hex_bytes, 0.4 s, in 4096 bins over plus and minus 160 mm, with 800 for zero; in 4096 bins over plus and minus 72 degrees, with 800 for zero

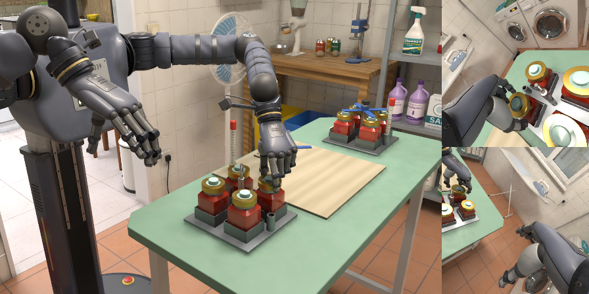R -167 271 626, 0 100 0, 96 0 -27, 96, tips 15 -12 123, 21 106 124, 4 106 125, -13 107 122, -28 104 102. L 112 450 857, 0 100 0, -25 0 97, 42, tips 15 -8 125, 15 -85 125, 6 -43 74, -10 -40 66, -21 -39 60. Base. Camera 557, 0 39 92, 100 1 0

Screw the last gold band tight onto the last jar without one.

8008008008008008000008008008008008008008008008008008008008008008007FE8058038038003C6910800800800800800800800800800800800800800800800800800800
